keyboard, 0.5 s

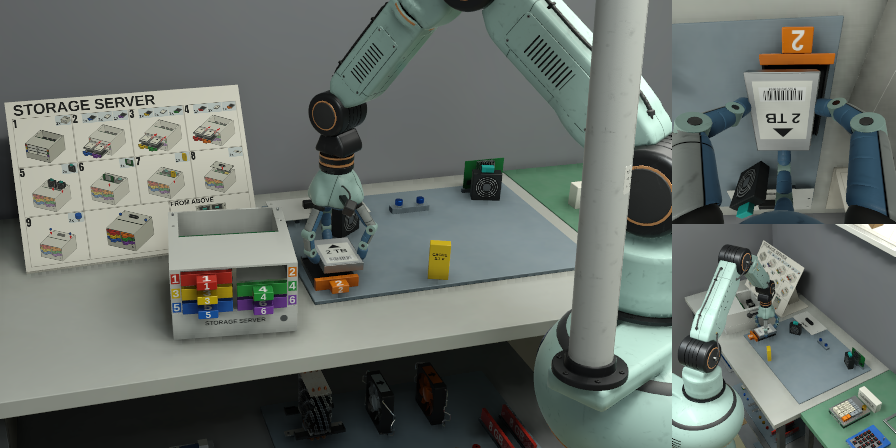R 13 715 1421, 0 100 -1, -96 0 26, 76, tips 0 -48 146, 39 22 146, -39 23 146. Base. Camera 763, 1 43 90, 100 -2 0

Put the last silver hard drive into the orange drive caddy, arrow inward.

> a13 f15 s6 l1 x15
